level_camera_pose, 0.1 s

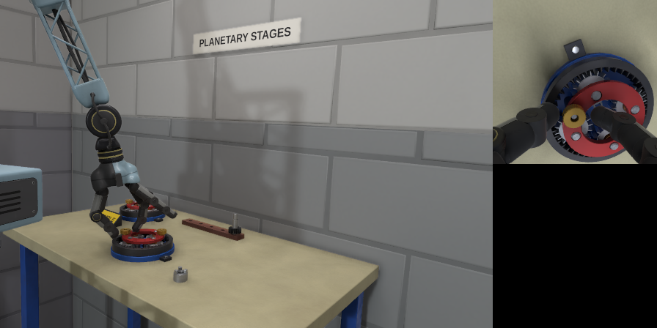R -303 283 924, 17 98 9, 86 -19 47, 33, tips 0 -29 176, 30 117 162, 0 27 178, -30 121 160. Base. Camera 348, 1 11 99, 100 -5 0
R424571481517598509586481547033t500500500i500500500m500500500r500500500 B500500500

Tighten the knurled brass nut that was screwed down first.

R424571481514598512576481562032i500506495m500499500r500502497
